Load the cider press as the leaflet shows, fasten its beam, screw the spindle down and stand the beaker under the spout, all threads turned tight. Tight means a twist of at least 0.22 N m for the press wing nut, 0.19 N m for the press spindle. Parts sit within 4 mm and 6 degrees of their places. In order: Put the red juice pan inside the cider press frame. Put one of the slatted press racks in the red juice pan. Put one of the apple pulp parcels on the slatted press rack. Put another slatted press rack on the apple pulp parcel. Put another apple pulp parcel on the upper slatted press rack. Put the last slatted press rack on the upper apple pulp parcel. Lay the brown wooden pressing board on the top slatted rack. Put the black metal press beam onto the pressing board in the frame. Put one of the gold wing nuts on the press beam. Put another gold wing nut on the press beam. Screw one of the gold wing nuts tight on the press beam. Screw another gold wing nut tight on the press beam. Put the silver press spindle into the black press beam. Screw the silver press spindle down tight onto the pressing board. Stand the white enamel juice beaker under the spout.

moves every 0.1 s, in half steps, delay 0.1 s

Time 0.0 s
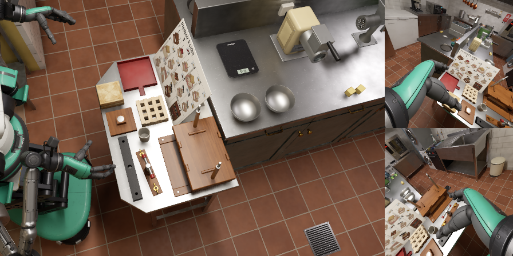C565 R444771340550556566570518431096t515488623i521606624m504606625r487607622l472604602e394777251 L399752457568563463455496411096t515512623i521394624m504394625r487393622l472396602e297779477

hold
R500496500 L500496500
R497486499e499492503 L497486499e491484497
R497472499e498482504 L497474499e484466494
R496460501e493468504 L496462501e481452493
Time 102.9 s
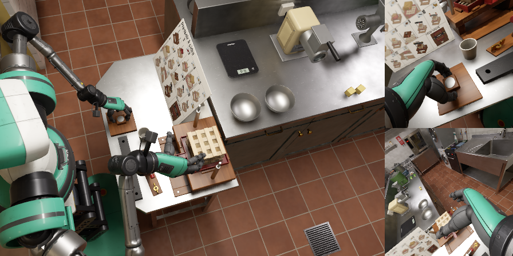C565 R513722332533556576584518449096t515488623i521606624m504606625r487607622l472604602e480733235 L445847412506597479405500470045t515483624i524423626m506423625r490460566l479461560e365743449

Lt500496500i500506500m500499500
Lt500496500i500506500m500498500
Lt500496499i500503499m500503499
Lt501487497i499507498m500508498r500500497l500500498
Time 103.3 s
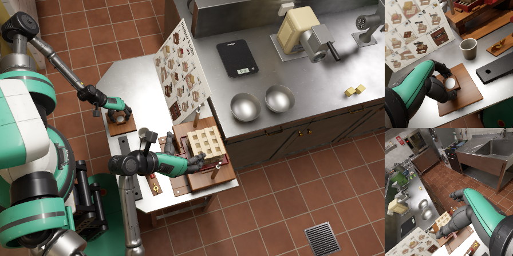C565 R513722332533556576584518449096t515488623i521606624m504606625r487607622l472604602e480733235 L445847412507597479405500470040t515481625i524427626m506424625r490460566l479461560e365743449

Lt501479495i499511497m500512497
Lt502477494i499512497r500500497l501500497
Li499512497m500511497r500500497l501499497
L500498500r500500497
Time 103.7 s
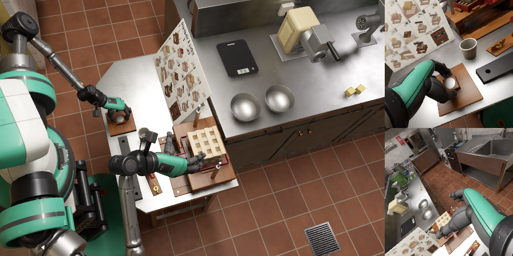C565 R513722332533556576584518449096t515488623i521606624m504606625r487607622l472604602e480733235 L445847412506597479405500470037t515479624i524428625m506427625r490460563l479461557e365743449

Lr500500497l500500498
L500494500r500500497l500500498
L500490500
L500484500r500499497l500499498
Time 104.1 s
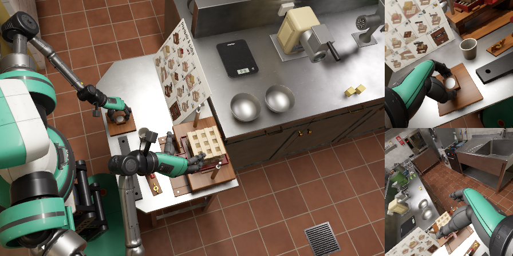C565 R513722332533556576584518449096t515488623i521606624m504606625r487607622l472604602e480733235 L445847412506597479405500470037t515479624i524428625m507427625r490460559l479460554e365743449

L500478500
L502476499
L502476499r499499499l500499499
L500484500
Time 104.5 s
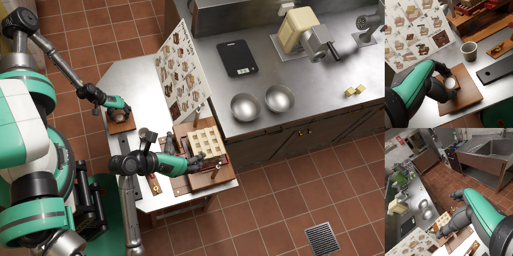C565 R513722332533556576584518449096t515488623i521606624m504606625r487607622l472604602e480733235 L445843412507597479405500470037t515479624i524428625m507427625r490459557l479460552e367738450

hold
Lr500499499l500499499
hold
hold
hold
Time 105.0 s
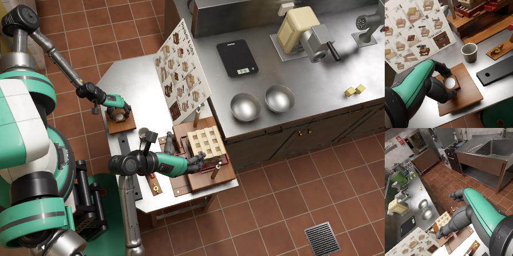C565 R513722332533556576584518449096t515488623i521606624m504606625r487607622l472604602e480733235 L445841412507597479405500470037t515479624i524428625m507427625r490458556l478458551e368736450

Le494504499
hold
L500496500
hold
hold
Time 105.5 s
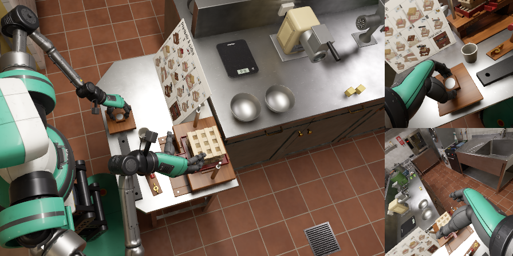C565 R513722332534556576584518449096t515488623i521606624m504606625r487607622l472604602e479732234 L445841412506597479405500470037t515479624i524428625m507427625r490458556l478458551e367736450

L506482501
L511462502
L523438502
L532424501e492454495
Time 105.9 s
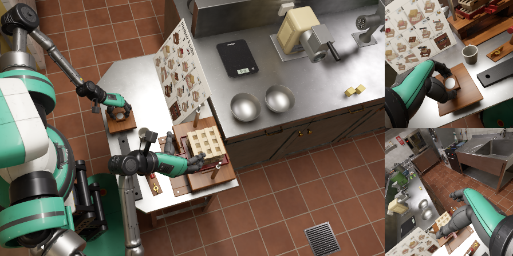C565 R513722332533556576584518449096t515488623i521606624m504606625r487607622l472604602e479732234 L446838413507597479405500470037t515479624i524428625m507427625r490458556l478458551e369732450

L544412502e473474491
L555404500
L562400496
L563412490
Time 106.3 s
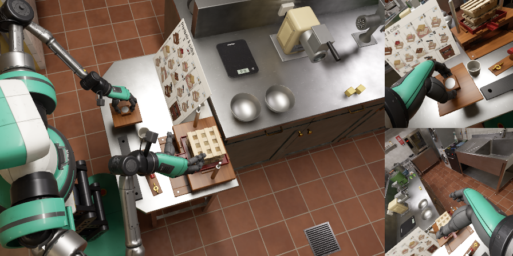C565 R513722332533556576584518449096t515488623i521606624m504606625r487607622l472604602e480733235 L455822413507597479405500470037t515479624i524428625m507427625r490458556l478458551e367725449

L569414486
L571416480
L568422472t503477495i498512498m499511497r500499500e519650500
L567430464500498500500e545682488
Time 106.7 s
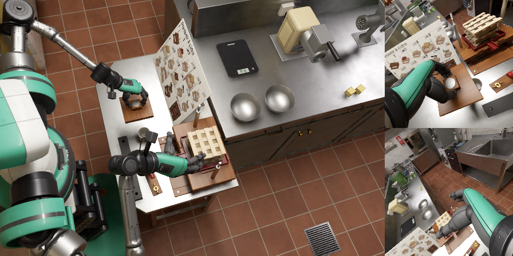C565 R514722332533556576584518449096t515488623i521606624m504606625r487607622l472604602e480733235 L468805410506598479405500470037t515479624i524428625m507427625r490458556l478458551e369732450

L569438453e585670473
L574446442e615630464
L578458433
L581468426
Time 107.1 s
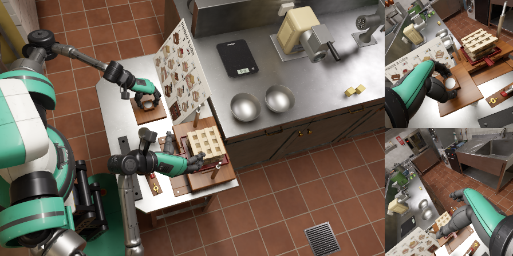C565 R513722332534556576584518449096t515488623i521606624m504606625r487607622l472604602e480733235 L482792402506597479405499469037t516479625i523428626m506428625r490457556l478458551e383765446

L580484424
L581492426
L583502429
L587510436
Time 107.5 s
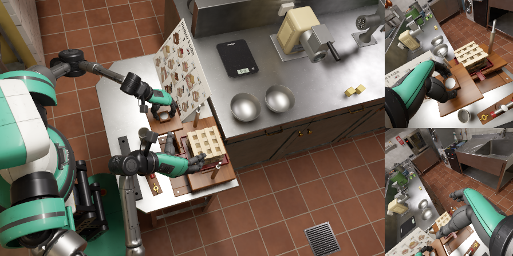C565 R514722332534556576584518449096t515488623i521606624m504606625r487607622l472604602e480733235 L499788387505598479405499470037t516479625i523428626m506428625r490457556l478458551e408775435

L591518446
L595522455t501477494
L597524466
L595524474
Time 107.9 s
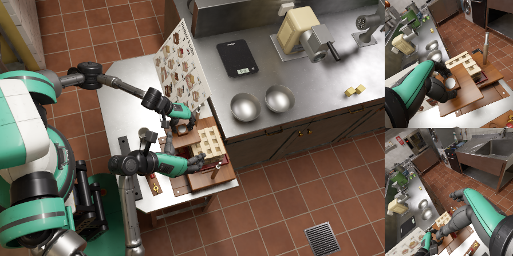C565 R513722332534556576584518449096t515488623i521606624m504606625r487607622l472604602e480733235 L517791375505598480405499470037t516479625i523428626m506428625r490457556l478458551e425776423

L587522484
L576520491
L558518498
L542514502
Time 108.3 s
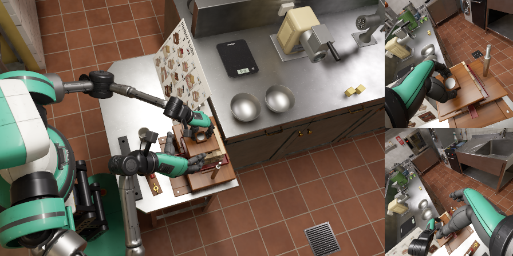C565 R514722332534556576584518449096t515488623i521606624m504606625r487607622l472604602e480733235 L535796370505598480405499470037t516479625i523428626m506428625r490457556l478458551e437773412

L524510504
hold
L502500503500500500500
L499498503500500500500t500477494
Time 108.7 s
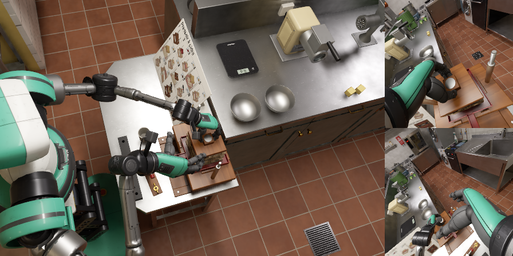C565 R514722332533556576584518449096t515488623i521606624m504606625r487607622l472604602e480733235 L541798370506598480405499470037t516479625i523428626m506428625r490457556l478458551e439772409

hold
hold
hold
hold
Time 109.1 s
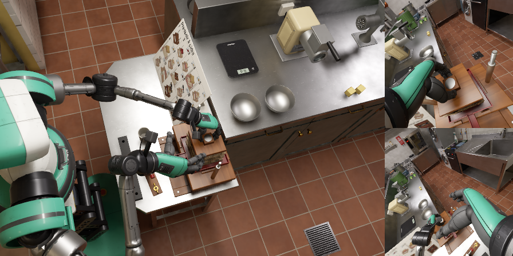C565 R514722332533556576584518449096t515488623i521606624m504606625r487607622l472604602e480733235 L541798370506598480405499470036t515479624i523428626m506428625r490457556l478458551e439772409

L498504501
L498508501502500499500
L498512501
L500512500
L500512500
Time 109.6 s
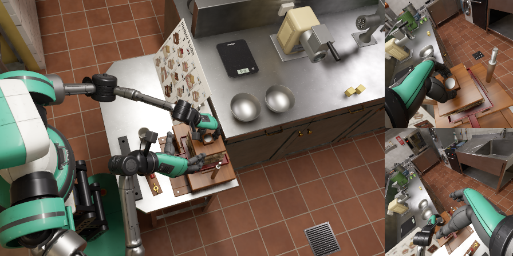C565 R513722332533556576584518449096t515488623i521606624m504606625r487607622l472604602e480733235 L541800371506598480405500470036t515479624i523428626m506428625r490457556l478458551e439773409

L499510498t501483496i500509498m500508498e501498504
Lt500494499i500503499m500503499
Lt500501500i500499500m500499500
Lt500501500i499499500m500499500
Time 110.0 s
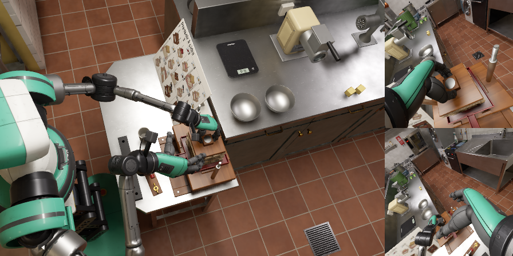C565 R513722332533556576584518449096t515488623i521606624m504606625r487607622l472604602e480733235 L541802371506598480405500470037t515479624i524428626m506427625r490457556l478458551e439773410

Lt500502500i499498500m500499500
Lt500502500i500498500m500498500
Lt500506500i500495500m500494500r500501501l500501501
Lt500506500i500494500m500493500r500500503l500500503
Lt500504500i500496500m500496500r500501504l500501504
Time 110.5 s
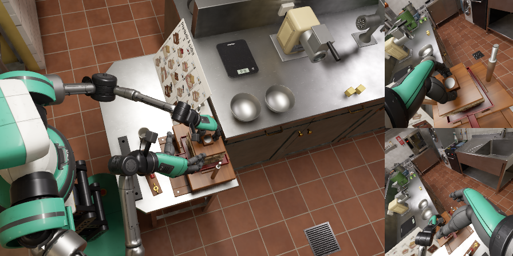C565 R513722332533556576584518449096t515488623i521606624m504606625r487607622l472604602e480733235 L541802370506598480405500470047t515484625i523422626m506422625r490457557l478458551e439773410

Lr500503505l501502506
Lr500502506
Ll500501502
Lr500499503l500500502
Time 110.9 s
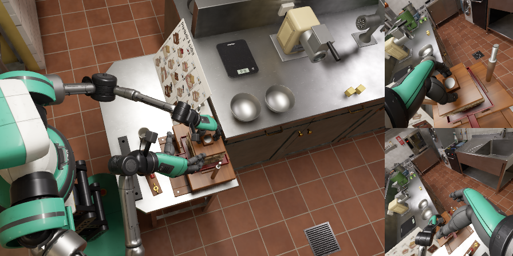C565 R513722332533556576584518449096t515488623i521606624m504606625r487607622l472604602e480733235 L541802370506598480405500470053t515487625i523420626m506419625r490460563l478460558e439773410

Lr500500502
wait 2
L500490500l501501501
L500482500
L500474500
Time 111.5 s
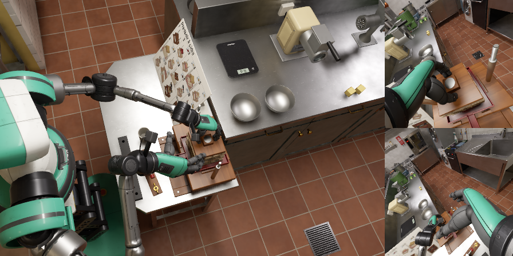C565 R513722332533556576584518449096t515488623i521606624m504606625r487607622l472604602e480733235 L541802371506598480405500470053t515487625i523420626m506419625r490460566l478460559e439773410

L497476499
L487476494499500498500
L472480490497500495500t500502500i501498500m500498500
L449482481494500487500
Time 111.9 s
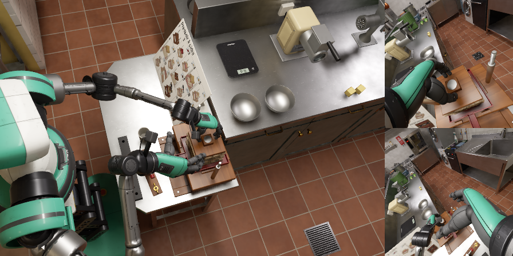C565 R513722332533556576584518449096t515488623i521606624m504606625r487607622l472604602e480733235 L540797370507598480405500470053t515487625i523420626m506419625r490460566l479461560e439772410

L431484471491500482500m500499500
L413492461489500479500
L404502455486500475500
L401514450485502474500e413550528
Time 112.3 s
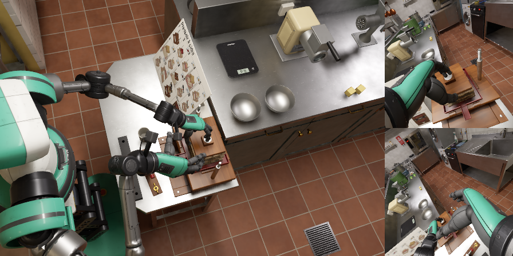C565 R513722332533556576584518449096t515488623i521606624m504606625r487607622l472604602e480733235 L528793365518595475405510469056t515489625i524418626m506418625r490460566l479461560e429779416

L401522450486502475500e411544525
L402528452487502477500
L403534453489502479500
L405538457490502485500
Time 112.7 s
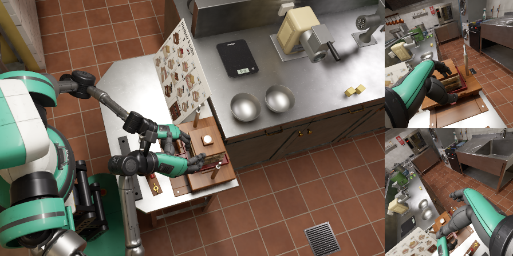C565 R513722332533556576584518449096t515488623i521606624m504606625r487607622l472604602e480733235 L508797355534588466408524468056t515489625i524418626m506418625r490460566l479461560e411788421

L406542461493502493500
L406546473494502502500e426510510
L406550485497502509500e433498518
L411552498500502519500
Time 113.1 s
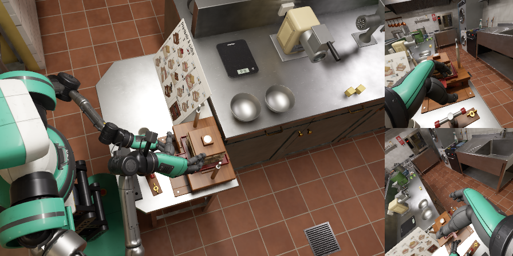C565 R513722332533556576584518449096t515488623i521606624m504606625r487607622l472604602e480733235 L489804347540583461410528468056t515489625i524418626m506418625r490460566l479461560e394794421

L414554511503502527500
L422560522505502530500
L429566530504502528500
L444572532505502526500
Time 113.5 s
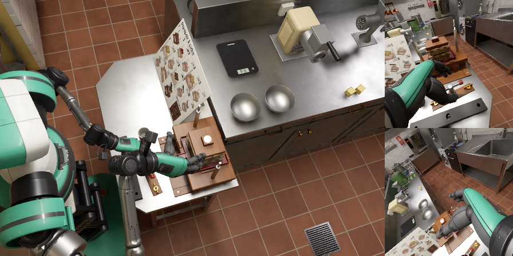C565 R513722332533556576584518449096t515488623i521606624m504606625r487607622l472604602e480733235 L471816348526589462406514469056t515489624i524418626m506418625r490460566l479461560e383791426

L456574528503500519500
L473568520503500512500e482484512
L483562514503500508500
L491550508
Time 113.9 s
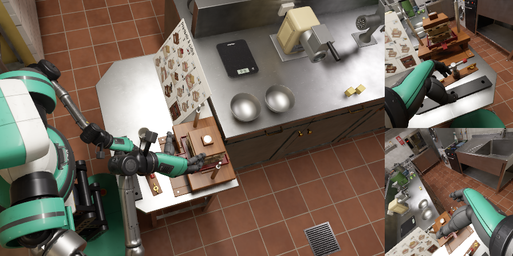C565 R513722332533556576584518449096t515488623i521606624m504606625r487607622l472604602e480733235 L461830354513592463405502469056t515489624i524418626m506418625r490460566l479461560e376787430

L493542504
L497530502
L498522501
L500512500
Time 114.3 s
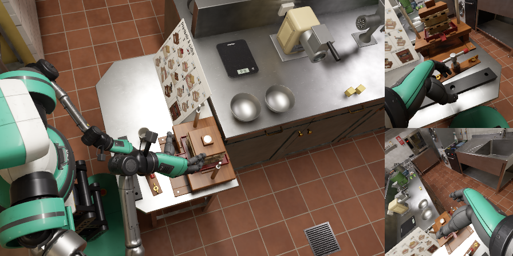C565 R513722332533556576584518449096t515488623i521606624m504606625r487607622l472604602e480733235 L460839355512593464405500469056t515489624i524418626m506418625r490460566l479461560e374786430

hold
hold
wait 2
L501510502498500501500
L499520503
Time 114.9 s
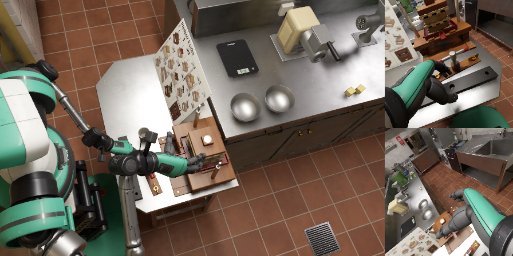C565 R513722332533556576584518449096t515488623i521606624m504606625r487607622l472604602e480733235 L460841355512593464405500469056t515489624i524418626m506418625r490460566l479461560e374787429

L501530504
L499532503
L500532500
L500526500
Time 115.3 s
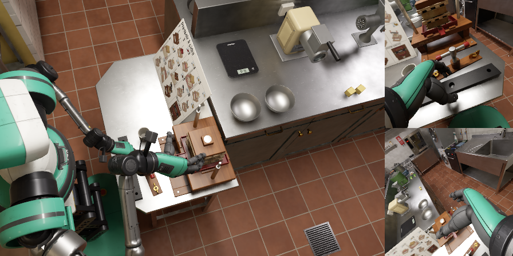C565 R513722332533556576584518449096t515488623i521606624m504606625r487607622l472604602e480733235 L460846356511592464405500469056t515489624i524418626m506418625r490460566l479461560e373788429

L500520500
L500512500
L500506500
hold
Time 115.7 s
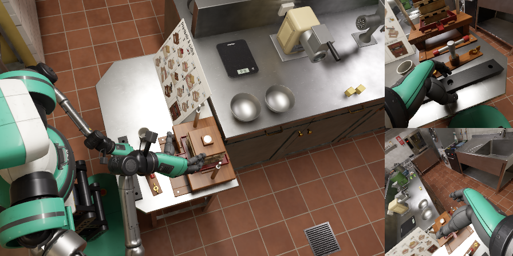C565 R513722332533556576584518449096t515488623i521606624m504606625r487607622l472604602e480733235 L460851356511592463405500469056t515489624i524418626m506418625r490460566l479461560e373789427

hold
Lt500495500i500505500m500505500
L500500500
Lt500495500i500505500m500505500
Lt500496500i500506500m500505500
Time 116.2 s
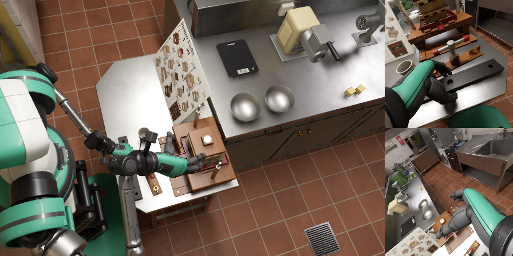C565 R513722332533556576584518449096t515488623i521606624m504606625r487607622l472604602e480733235 L460851356512592464405500469049t515486625i524421626m506421625r490460566l479461560e373789427

Lt500496500i500506500m500505500
Lt500496500i500506500m500505500
Lt500496500i499501500m500500499
Lt500495500m500499500
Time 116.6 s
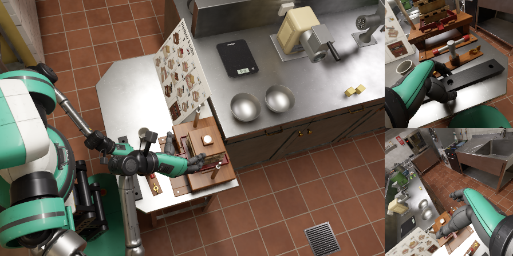C565 R513722332533556576584518449096t515488623i521606624m504606625r487607622l472604602e480733235 L460851356512592464405500469040t515481625i524426626m506426626r490460566l479461560e373789427

Lt501489498i499507498m500506498r500500499l500500499
Lt502479495i499514497m500513497r500500497l500500497
Lt503470490i498519495m499518494l501500497
Lr500500497
Lt503470490i498519495m499517494r500500497l501499497
hold
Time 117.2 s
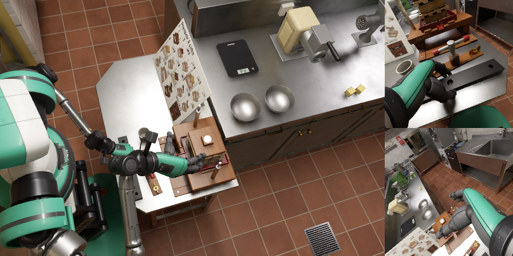C565 R514722332533556576584518449096t515488623i521606624m504606625r487607622l472604602e480733235 L460851356512592463405500469036t515478624i523427625m506427625r490460563l479461557e373789427

L498496501r500500497
L498494501r500500497l500500498
L500488500
L500478500r500499497l500500498
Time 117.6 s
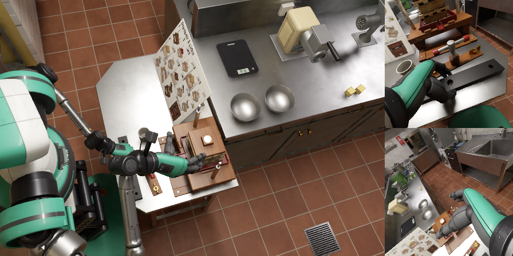C565 R514722332533556576584518449096t515488623i521606624m504606625r487607622l472604602e480733235 L460851356511592464405500469036t515478624i524428625m506427625r490460560l479460554e373789427

L500470500
L500466500e507488515
L500468500t504469490i498517496m500516495r499499499l500499499e508490512
hold
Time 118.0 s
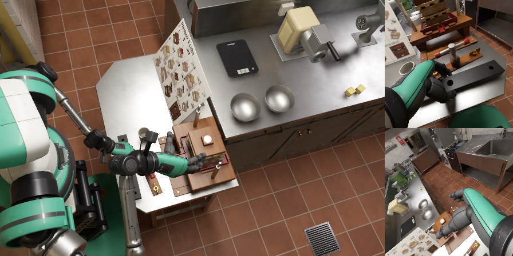C565 R514722332533556576584518449096t515488623i521606624m504606625r487607622l472604602e480733235 L459847356511592464405500469036t514479624i524428625m506428625r491459557l479460552e373788428

hold
Lt505469490r500498499l500499499
L498492501
L498490501
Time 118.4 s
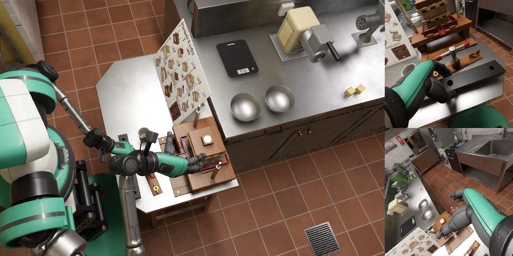C565 R514722332533556576584518449096t515488623i521606624m504606625r487607622l472604602e480733235 L460845356511592464405500469036t513479624i523428626m506428626r490458556l478459551e374787429

L500474500
L501456502
L507430503
L512414507
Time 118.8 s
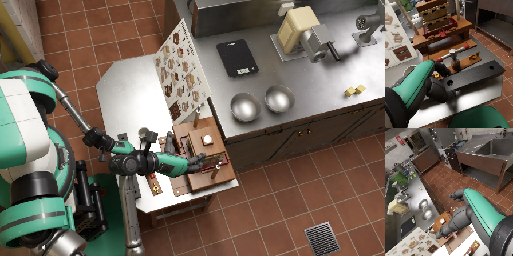C565 R514722332533556576584518449096t515488623i521606624m504606625r487607622l472604602e480733235 L460842356511592463405500469036t514479624i523428626m506428626r490457556l478458551e374787430

L525402510
L539400515e543486518
L555404519e556490513
L565408520500498500500e564494506
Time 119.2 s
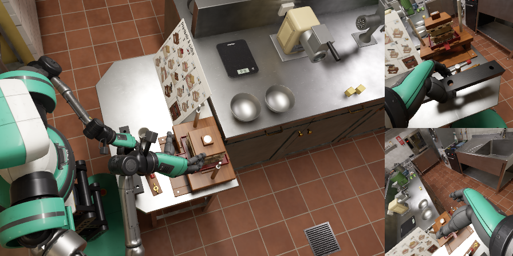C565 R513722332533556576584518449096t515488623i521606624m504606625r487607622l472604602e480733235 L465825358512592464405500469036t514479624i523428626m506428626r490457556l478458551e379784433

L572414520e568498499
L576414517e573498495
L580418517e577496490
L582420516e582492487
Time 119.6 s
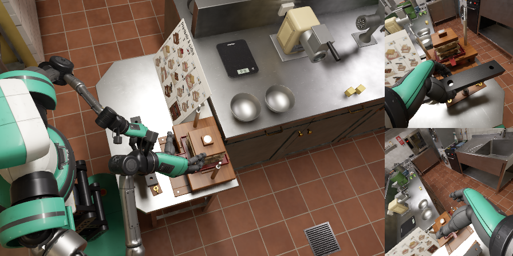C565 R514722332533556576584518449096t515488623i521606624m504606625r487607622l472604602e480733235 L479808362511593464405499469036t514479624i523428626m506428626r490457556l478458551e393783433

L584422515499498498500e580488484
L585426516e579484482
L586428515e580478479
L589432516e578474478
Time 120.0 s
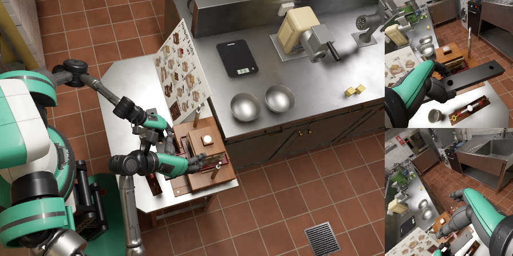C565 R514722332533556576584518449096t515488623i521606624m504606625r487607622l472604602e480733235 L496794365512592464405499468036t514479624i523428626m506428626r490457556l478458551e409781430

L592436514e576470474
L595440514e574466471
L595450514t506468490e569464470
L595458514499498498500e564464466
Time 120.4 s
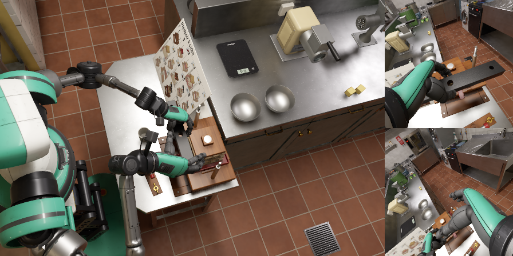C565 R514722332534556576584518449096t515488623i521606624m504606625r487607622l472604602e480733235 L515783368511592464405499468036t514479624i523428626m506428626r490457556l478458551e424776424

L590470513e556466466
L581478511e549468468
L563492509e536476474
L545496507501498497500e523484480
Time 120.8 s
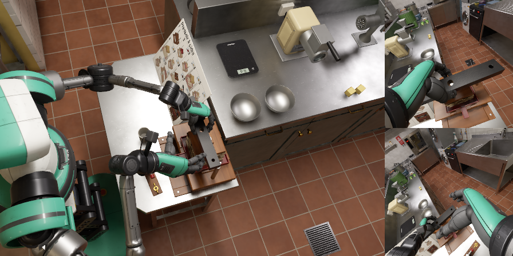C565 R514723332533556576584518449096t515488623i521606624m504606625r487607622l472604602e480733235 L534778370511592463405499468036t515479624i523428626m506428626r490457556l478458551e436769417

L524498504e511492488
L511496502e506496494
Le502500499
hold
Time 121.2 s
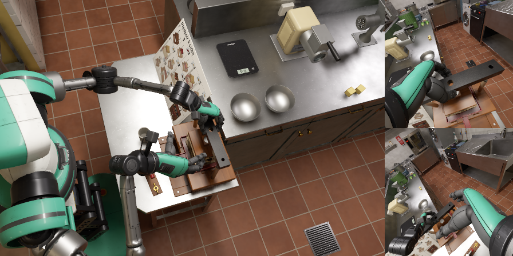C565 R514723332533556576584518449096t515488623i521606624m504606625r487607622l472604602e480733235 L541779371512592463405499468036t515479624i523428626m506428626r490457556l478458551e440767414

hold
hold
hold
hold
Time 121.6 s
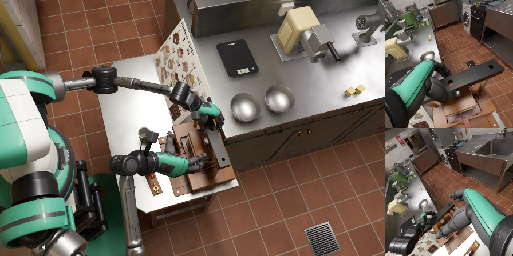C565 R514723332533556576584518449096t515488623i521606624m504606625r487607622l472604602e480733235 L541779371512592464406500467036t515479624i523428626m506428626r490457556l478458551e440767414

hold
L496490501
hold
L496490501
L496492501
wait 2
L496496501500502500500
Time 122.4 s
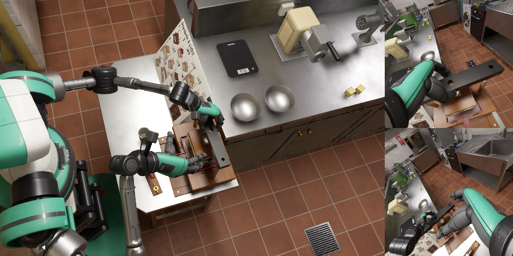C565 R514723332533556576584518449096t515488623i521606624m504606625r487607622l472604602e480733235 L541779371512592464406500467036t515479624i523428626m506428626r490457556l478458551e440767414

L496500501501504502500
L496506501501506502500
L497506499
L497506499
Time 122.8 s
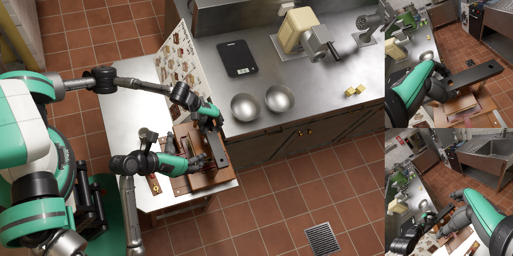C565 R514723332533556576584518449096t515488623i521606624m504606625r487607622l472604602e480733235 L541781371510593464405499470036t515479624i523428626m506428626r490457556l478458551e439767414

L497502499
hold
L496494501t504468489i499517495
hold
